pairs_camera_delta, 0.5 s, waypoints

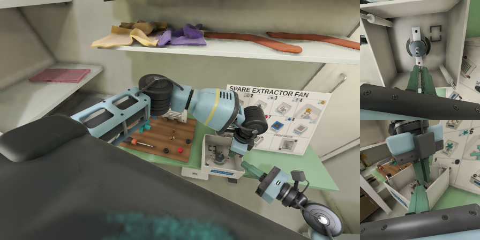R 256 177 472, -58 -41 71, 80 -44 40, 0. L 226 144 526, 0 68 73, 47 -65 60, 8. Base. Camera 1419, 0 -67 -74

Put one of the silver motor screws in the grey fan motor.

R: position x=+1 y=+1 z=+1 rotation rx=-0.3 ry=+0.2 rz=-0.1 | L: position x=+0 y=+18 z=+18 rotation rx=+1.0 ry=+0.0 rz=+0.0 grip=-8 | base forward=+0 left=+0 turn_left=+0.0
